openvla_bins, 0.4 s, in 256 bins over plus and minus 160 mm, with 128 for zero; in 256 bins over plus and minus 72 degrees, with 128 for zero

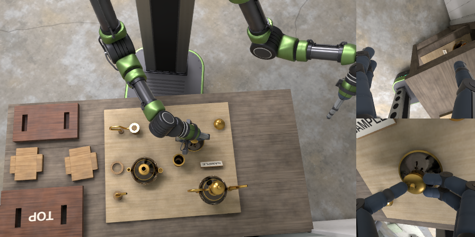R 65 84 1368, 23 28 93, -97 -1 24, 22, tips 0 -21 128, 12 19 129, -12 18 129. L 616 -73 1310, 9 32 94, -49 84 -24, 126, tips 0 75 145, 12 -74 147, -12 -74 147. Base. Camera 1388, 3 -27 -96

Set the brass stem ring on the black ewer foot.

114 107 133 128 128 128 15 128 128 128 128 128 128 128 128 128 128 128 128 128 128 128 255 128 128 128 128 128 128 128 128 128 128 128 128
